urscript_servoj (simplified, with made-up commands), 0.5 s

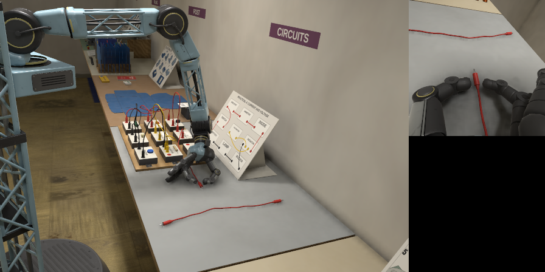R joints 30 79 3 85 116 -64 63, 477 -470 11, -61 -55 -57, -74 66 15, 22, tips 0 -23 157, 30 125 157, 0 22 160, -30 123 159. Torso joints 707. Base. Camera -431 -1201 712, 72 58 -39, 65 -76 8
servoj([0.5297, 1.3804, 0.0442, 1.4841, 2.0230, -1.1093, 1.1082])
rq_move(219)
set_thumb([0.000, -0.023, 0.157])
set_index([0.030, 0.125, 0.157])
set_middle([0.000, 0.022, 0.160])
set_ring([-0.030, 0.123, 0.159])
set_torso([0.707])
set_base([0.000, 0.000, 0.0000])

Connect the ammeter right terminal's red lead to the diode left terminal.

servoj([0.5336, 1.3920, 0.0450, 1.4710, 2.0296, -1.1212, 1.0893])
rq_move(236)
set_thumb([0.000, -0.019, 0.158])
set_middle([0.000, 0.017, 0.160])
set_ring([-0.030, 0.126, 0.157])
set_base([0.000, 0.000, -0.0002])
